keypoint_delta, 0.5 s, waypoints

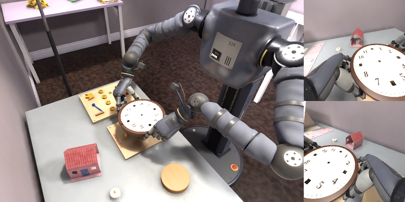R -98 650 661, 31 89 -34, -74 0 -67, 73, tips 15 -14 122, 16 103 124, 6 43 75, -10 40 66, -21 39 60. L 26 651 527, -31 88 35, 74 0 68, 74, tips 15 14 122, 15 -106 123, 6 -44 74, -10 -40 66, -22 -39 59. Base. Camera 726, 1 68 74, 100 -1 0

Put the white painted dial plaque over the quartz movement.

R504504497490498491514499511t508512503i504489503m500501500r500500500l500500500 L498502504487500489511499511t511494501i503509502m500500500r500500500l500500500 B500500500
